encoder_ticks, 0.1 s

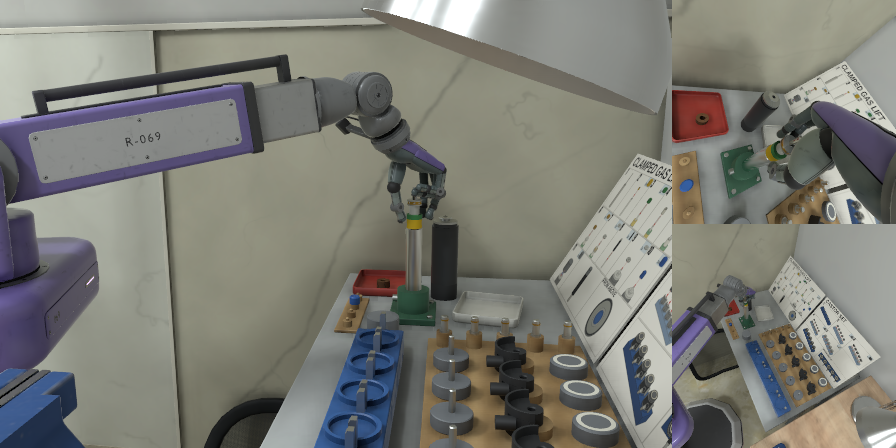R joints -22 98 76 2 -61 -4, 654 270 178, 0 0 -100, 90 43 0, 37, tips 15 21 122, 24 73 123, 6 74 123, -8 31 76, -18 33 67. Torso joints 610. Camera 409 -803 392, 10 97 -21, 99 -10 -1
1795,3164,76,2072,1351,2005,37,15,21,122,24,73,123,6,74,123,-8,31,76,-18,33,67,610

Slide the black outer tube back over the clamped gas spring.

1795,3165,76,2072,1350,2005,37,15,21,122,24,74,123,6,74,123,-8,31,78,-18,32,71,610
